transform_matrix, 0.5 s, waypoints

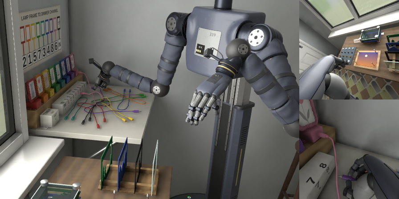R 245 -719 25, 35 -33 -87, -69 -72 0, 2, tips 17 34 106, 19 56 108, 6 45 64, -11 43 57, -22 42 51. L 423 291 260, 0 0 -100, -100 0 0, 96, tips 15 12 123, 21 -106 124, 4 -106 125, -13 -107 122, -28 -104 102. Base. Camera 1150 934 646, -59 -74 -34, -79 61 5
right matrix: 0.631 -0.691 0.353 0.245 -0.605 -0.723 -0.334 -0.719 0.486 -0.002 -0.874 0.025; gripper: 0.002; thumb: 0.017 0.034 0.106; index: 0.019 0.056 0.108; middle: 0.006 0.045 0.064; ring: -0.011 0.043 0.057; little: -0.022 0.042 0.051
left matrix: 0.000 -1.000 -0.001 0.423 -1.000 0.000 0.000 0.291 0.000 0.001 -1.000 0.260; gripper: 0.096; thumb: 0.015 0.012 0.123; index: 0.021 -0.106 0.124; middle: 0.004 -0.106 0.125; ring: -0.013 -0.107 0.122; little: -0.028 -0.104 0.102
base: 0.000 0.000 0.000

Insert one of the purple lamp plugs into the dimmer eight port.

right matrix: 0.627 -0.691 0.359 0.225 -0.598 -0.723 -0.345 -0.705 0.498 0.002 -0.867 0.013; gripper: 0.000; thumb: 0.018 0.039 0.105; index: 0.020 0.052 0.106
left matrix: 0.000 -1.000 0.000 0.423 -1.000 0.000 -0.001 0.291 0.001 0.000 -1.000 0.260
